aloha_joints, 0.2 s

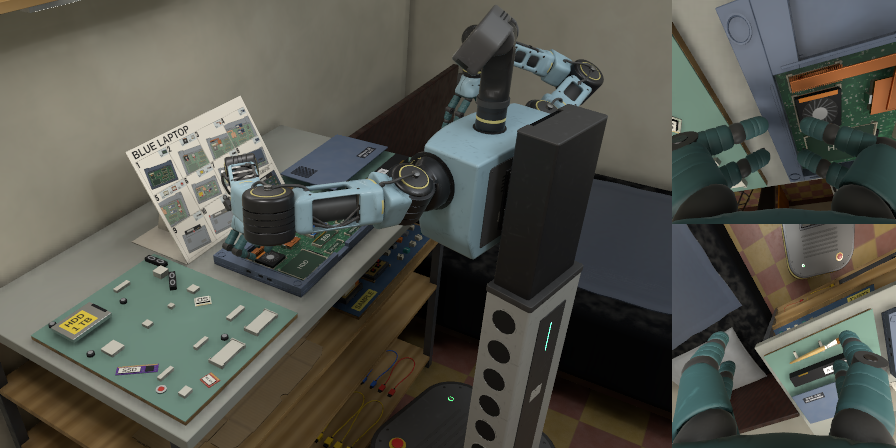R joints 113 85 -81 135 115 -110 -24, 300 -291 1043, 0 0 -100, 20 98 0, 112, tips 19 -66 131, 19 66 131, -19 66 131, -19 -66 131. L joints 114 75 -123 109 96 -84 121, 407 357 869, -11 -1 -99, -1 -100 1, 26, tips 19 21 109, 19 -21 109, -19 -21 109, -19 21 109. Torso joints 636. Base. Camera -622 1084 1740, 61 -59 -53, -69 -72 0
[1.983, 1.313, -2.144, 1.909, 1.679, -1.458, 2.113, 0.24, 0.019, 0.021, 0.109, 0.019, -0.021, 0.109, -0.019, -0.021, 0.109, -0.019, 0.021, 0.109, 1.973, 1.488, -1.420, 2.365, 2.005, -1.920, -0.415, 1.00, 0.019, -0.066, 0.131, 0.019, 0.066, 0.131, -0.019, 0.066, 0.131, -0.019, -0.066, 0.131, 0.636, 0.000, 0.000, 0.000]

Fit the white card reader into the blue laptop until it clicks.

[1.983, 1.467, -2.129, 1.734, 1.714, -1.529, 2.397, 0.23, 0.019, 0.021, 0.108, 0.019, -0.021, 0.109, -0.019, -0.021, 0.109, -0.019, 0.021, 0.109, 1.972, 1.487, -1.421, 2.365, 2.004, -1.920, -0.414, 1.00, 0.019, -0.066, 0.131, 0.019, 0.066, 0.131, -0.019, 0.066, 0.131, -0.019, -0.066, 0.131, 0.636, 0.000, 0.000, 0.000]
